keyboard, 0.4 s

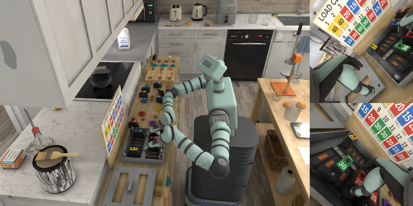R -50 1109 1137, 0 100 2, -99 0 12, 46, tips 12 9 104, 17 68 105, 3 68 105. L -46 1020 929, 0 100 0, 99 0 -13, 60, tips 13 -3 104, 17 -75 105, 3 -75 105. Base. Camera 2012, -2 58 81, 100 4 0

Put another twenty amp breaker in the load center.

R> d12 r42 w25 q1 z12 thumb 1 -8 0 index 0 8 0 middle 0 7 0
